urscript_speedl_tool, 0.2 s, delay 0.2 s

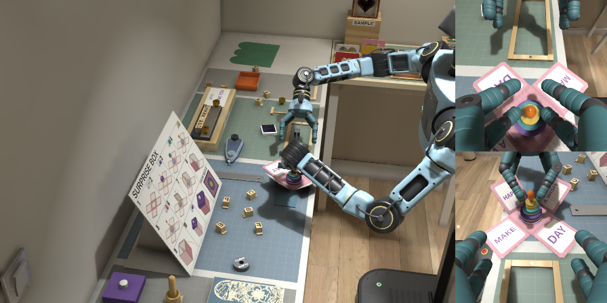R 234 1120 1702, -13 57 -81, -99 0 16, 96, tips 19 -56 131, 19 56 131, -19 56 131, -19 -55 131. L 215 1137 1576, 12 67 73, 99 0 -16, 21, tips 18 19 131, 19 -19 131, -19 -19 131, -19 19 131. Base. Camera 1208, 0 57 82, 100 0 0

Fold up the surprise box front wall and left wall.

speedl(in_tool([0.000, 0.000, 0.000, 0.00, 0.00, 0.00]), a=5) # right
rq_move(35) # right
set_thumb([0.000, 0.000, 0.000]) # right
set_index([0.000, 0.000, 0.000]) # right
set_middle([0.000, 0.000, 0.000]) # right
set_ring([0.000, 0.000, 0.000]) # right
speedl(in_tool([0.000, 0.000, 0.000, 0.00, 0.00, 0.00]), a=5) # left
rq_move(241) # left
set_thumb([0.000, -0.016, 0.000]) # left
set_index([0.000, 0.015, 0.000]) # left
set_middle([0.000, 0.016, 0.000]) # left
set_ring([0.000, -0.016, 0.000]) # left
set_base([0.000, 0.000, 0.00])
